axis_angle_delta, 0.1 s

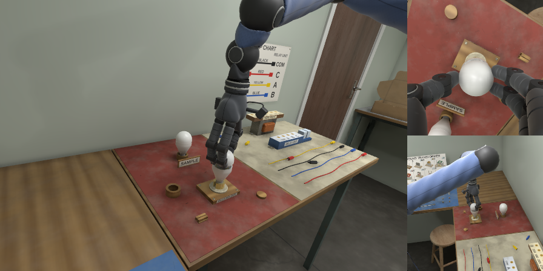R 672 8 124, 0 -1 -100, -9 100 -1, 46, tips 0 -35 176, 15 34 178, -15 34 178. Base. Camera 432 504 405, 50 -78 -39, -81 -58 12

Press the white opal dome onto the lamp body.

position: 0.1 0.0 -0.2; gripper: 3.1; thumb: 0.0 1.4 -0.4; index: 0.0 -1.2 -0.3; middle: 0.0 -1.2 -0.3
base: 0.0 0.0 0.0
